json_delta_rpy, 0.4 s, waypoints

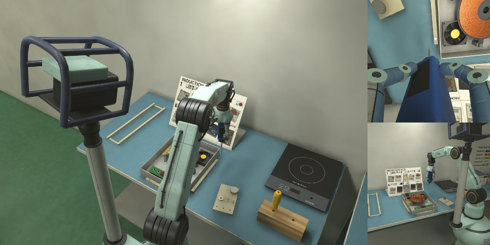R 571 102 224, 1 -2 -100, 60 80 -1, 41, tips 0 -28 146, 22 13 146, -27 16 146. Base. Camera -406 -379 1201, 62 45 -64, 55 -83 -4

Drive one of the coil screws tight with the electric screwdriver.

{"arm": {"position": {"x": 11.5, "y": 115.1, "z": -2.5}, "rotation": {"roll": 0.2, "pitch": -0.1, "yaw": -16.1}, "grip": 0.18, "thumb": {"thumb_x": 0.0, "thumb_y": 18.2, "thumb_z": -7.4}, "index": {"index_x": -19.7, "index_y": -11.2, "index_z": -10.0}, "middle": {"middle_x": 22.6, "middle_y": -15.1, "middle_z": -10.9}}, "base": {"forward": 0.0, "left": 0.1, "turn_left": 0.0}}
